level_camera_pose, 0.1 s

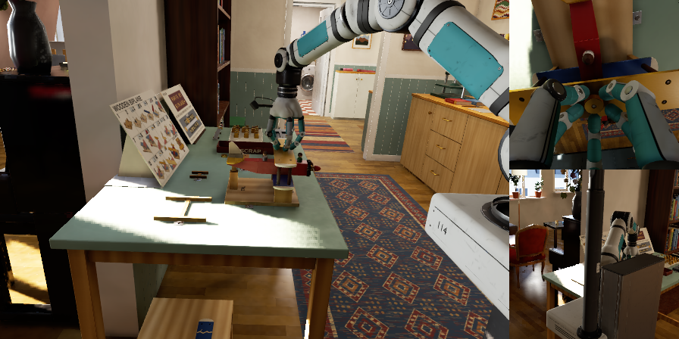R 102 290 1048, 0 100 1, 89 0 45, 31, tips 0 -23 147, 22 -7 146, 13 19 147, -13 19 146, -22 -7 146. Base. Camera 455, 1 34 94, 100 -4 0
R526573512500600501589500545031t500500500i500500500m500500500r500500500l500500500 B500500500

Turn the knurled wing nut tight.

R526572512500600500560500580031
